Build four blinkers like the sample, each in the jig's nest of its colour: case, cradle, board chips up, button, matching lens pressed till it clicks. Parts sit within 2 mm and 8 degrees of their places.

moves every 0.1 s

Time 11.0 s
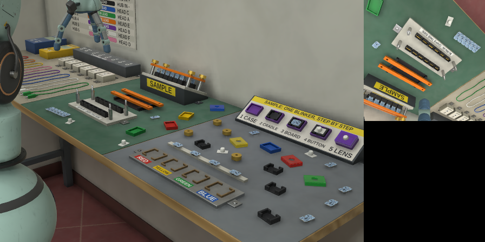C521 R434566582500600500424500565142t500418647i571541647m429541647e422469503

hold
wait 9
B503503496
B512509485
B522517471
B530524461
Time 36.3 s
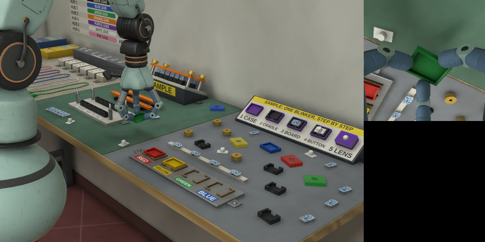C521 R471613560500600500578499563034t500477631i524512632m477512633e444475527

R508503486500510500500
R514507477500517500500
R519504469500523500500
R523501461500528500500
R525500457500530500500
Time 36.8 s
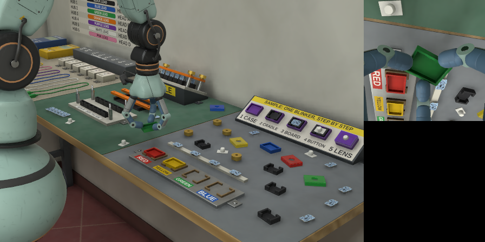C521 R480615544500600501596500528034t500477631i523512632m477512633e448475522

R526499456499531500500
R526500455499532500500
R526500455499532499500
R526500455499532499500
R526500456499532500500
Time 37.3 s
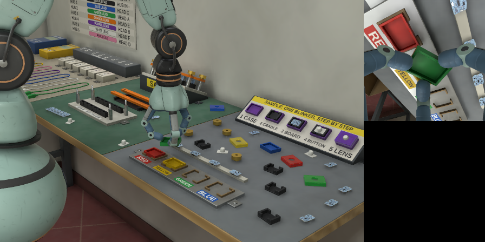C521 R494615520500600501595500468034t500477631i523512632m477512633e454475511

R526501456499531500500
R525503458499530500500
R524505461499528499500
R519508468499523499500
R513511477499517500500
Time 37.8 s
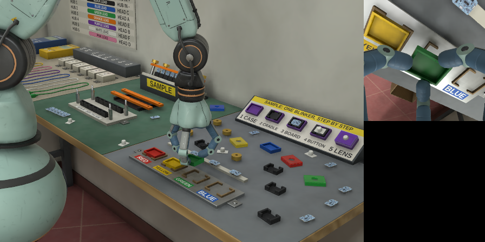C521 R506618500500600500568500426034t500477631i523512632m477512633e463478502

R508509486499510500500
hold
hold
hold
R500500500500500500500
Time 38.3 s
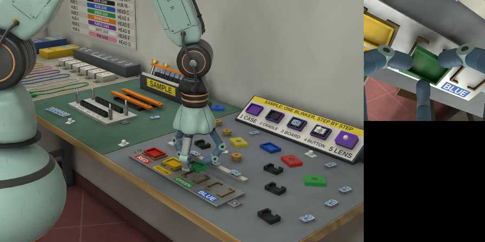C521 R508619497500600500564500423034t500477631i523512632m477512633e466480501

hold
R500501499501500500500
R500503499502500502500
R501505499503500503500
R502506499504500503500
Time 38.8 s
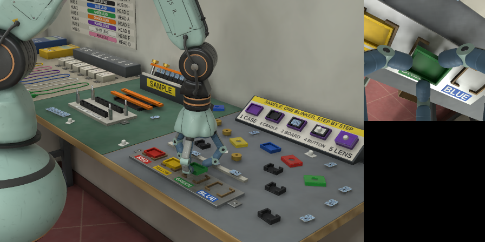C521 R508621497497600503563504423034t500477631i523512632m477512633e468481500

R502506499504500503500
R500505499
R500505500
R500505500
R500504500
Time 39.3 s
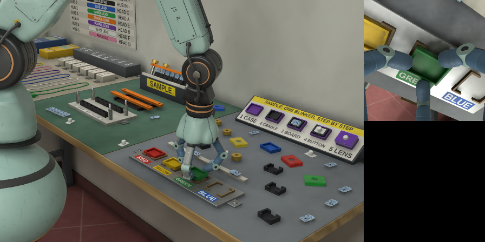C521 R508624497495600506563508423034t500477631i523512632m477512633e471484499

R500503500
R500502500
hold
R500501500
hold
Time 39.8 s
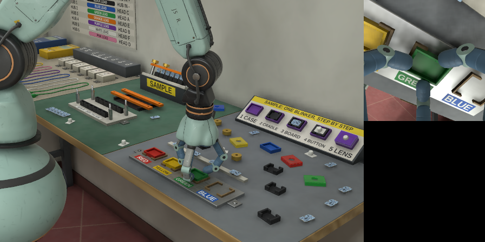C521 R508625497495600506563508423034t500477631i523512632m477512633e472485499

hold
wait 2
Rt500499500m503500498
Rt500497501i499501499m501501499
Rt500495501i501502500m498503500
Rt500495501i502503500m498503500
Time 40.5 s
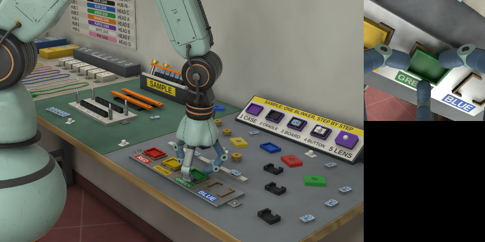C521 R508625497495600506563508423038t500473632i524513632m476513632e472485499

Rt500496501
hold
hold
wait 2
R500493500
R501485501t500498500i502501500m498501500
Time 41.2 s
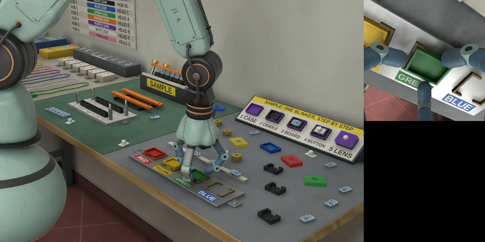C521 R508624497495600506563508423043t500470633i525515632m475515632e471484499

R507479506500501500500
R516478513499502500500
R526486521499502500500
R533496527499503499500
R539500532499504499500
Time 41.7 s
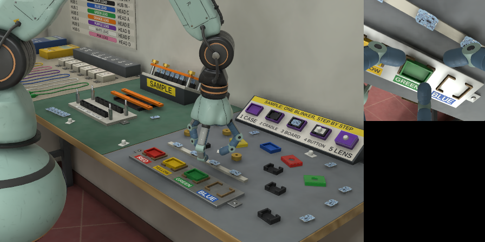C521 R518615505496600505561506421047t500469633i527516632m473516633e469483502

R541500535499504499500
R543501536498503499500
R543501535498503498500
R543500535499504498500
R542500535499504498500
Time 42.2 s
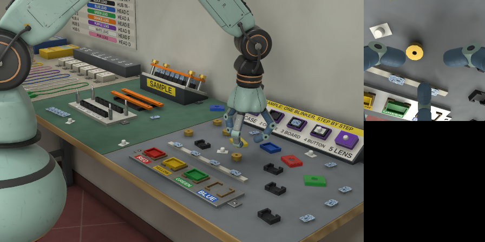C521 R541615524497600501555503417047t500469633i527516632m473516633e479495511

R540503533499503498500
R536505530500503498500
R529508523500502498500
R520510516500501499500
R510507509500501499500
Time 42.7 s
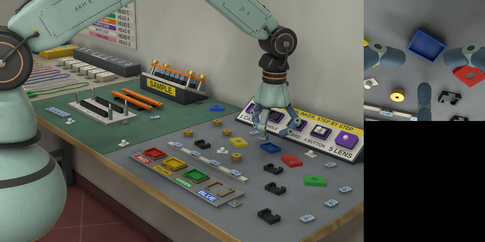C521 R558619538499600500551500414047t500469633i527516632m473516633e487511518

hold
R500500500
hold
R500501500
R499507501500502500500
